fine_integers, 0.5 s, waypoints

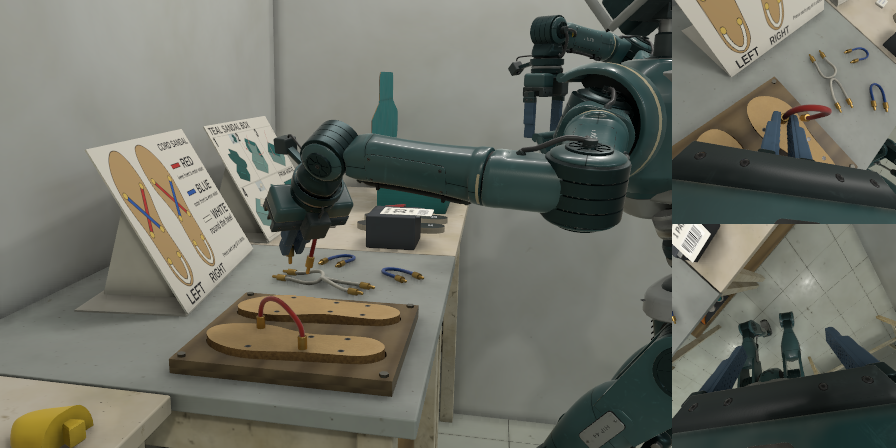R 314 -159 260, 0 0 -100, 0 -100 0, 110. L 353 556 130, 62 -26 -74, -38 -92 0, 11. Base. Camera -350 1223 375, 66 -72 -21, -74 -68 0
31440,-15887,25970,-31415,6,-1,11000,35333,55579,13019,27490,-5454,10668,1089,0,0,0

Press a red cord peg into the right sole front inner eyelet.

31459,-15900,25969,-31416,6,5,11000,34337,56483,10510,27855,-3840,11480,0,6,2,0
